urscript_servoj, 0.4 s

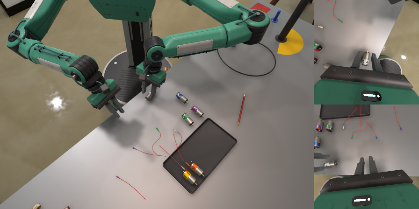R joints 77 14 -72 87 71 -69 6, 665 102 89, 27 50 -82, 88 -47 1, 15. L joints 92 52 -93 121 -102 77 -133, 539 193 61, 25 -10 -96, -40 -92 -1, 31. Torso joints 506. Camera 1028 307 814, -50 -8 -86, -15 99 0
servoj([1.3355, 0.2522, -1.2535, 1.5113, 1.2429, -1.2030, 0.1104]) # right
rq_move(220) # right
servoj([1.6084, 0.9059, -1.6250, 2.1151, -1.7756, 1.3491, -2.3168]) # left
rq_move(183) # left
set_torso([0.506])

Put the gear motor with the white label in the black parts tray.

servoj([1.3299, 0.2522, -1.2563, 1.5117, 1.2373, -1.1980, 0.1102]) # right
servoj([1.6003, 0.9054, -1.6282, 2.1247, -1.7851, 1.3441, -2.3110]) # left
